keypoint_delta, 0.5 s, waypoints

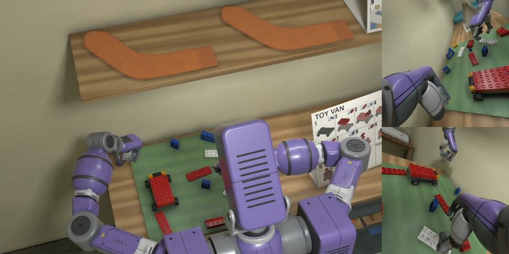R 129 1518 888, -2 100 1, -82 -2 57, 27, tips 16 16 110, 17 72 107, 6 43 74, -10 40 66. L -199 1470 940, 0 100 -1, -69 0 -72, 0, tips 21 -44 80, 18 -46 124, 6 -44 74, -10 -40 66. Base. Camera 2361, 0 81 59, 100 0 0

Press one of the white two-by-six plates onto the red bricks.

R527533497498499502506500499t500503496i500502501m501500500r500500501 L500500499500500501500500501t500499500i500499501m500500500r500500500
